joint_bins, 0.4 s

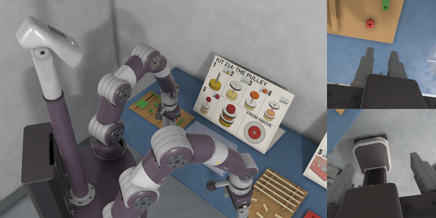R joints -3 21 0 112 0 46 3, 428 -168 233, 0 0 -100, 0 -100 0, 94. L joints 35 22 39 97 1 23 -2, 344 389 66, -1 -1 -100, 57 -82 0, 27. Torso joints 712. Base. Camera 60 -737 1319, 16 69 -70, 97 -23 0

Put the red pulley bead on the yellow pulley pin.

128 128 128 128 128 128 128 255 142 150 119 103 130 141 112 73 128 128 128 128
